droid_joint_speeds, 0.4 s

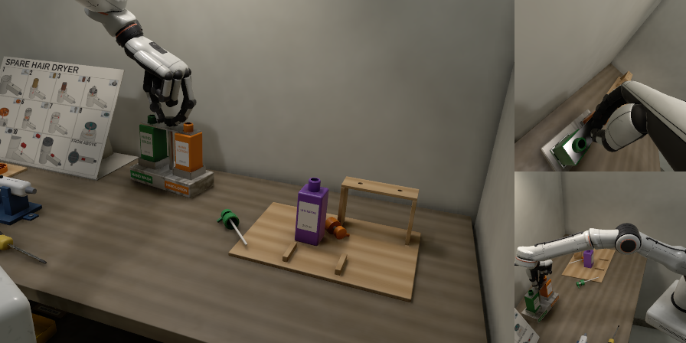R joints -41 55 52 -66 96 76, 695 373 1000, 0 1 -100, 56 -83 -1, 20, tips 21 46 176, 34 87 178, 9 87 177, -14 61 79, -31 60 72. Torso joints 583. Base. Camera 61 -552 1306, 67 65 -37, 71 -71 4

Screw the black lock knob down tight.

[0.00, -0.21, 0.35, 0.09, -0.44, -0.02, 0.83, -0.012, -0.032, 0.007, 0.001, 0.012, 0.002, 0.000, 0.015, 0.003, 0.000, 0.000, 0.000, 0.000, 0.000, 0.000, 0.000, 0.000, 0.000, 0.000]
